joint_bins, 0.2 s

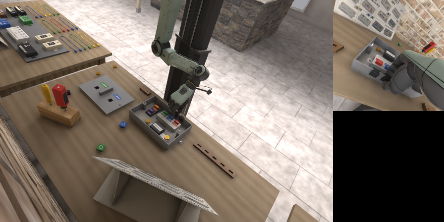R joints -99 -13 113 -42 -99 84, 168 325 57, 7 1 -100, 99 14 7, 14, tips 20 33 148, 20 80 150, 8 52 87, -13 48 77. Torso joints 781. Base. Camera 728 876 835, -47 -53 -71, -84 51 17

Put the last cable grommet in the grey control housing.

128 128 128 128 128 128 30 128 128 128 128 128 128 128 129 129 128 128 128 128 128 128 128
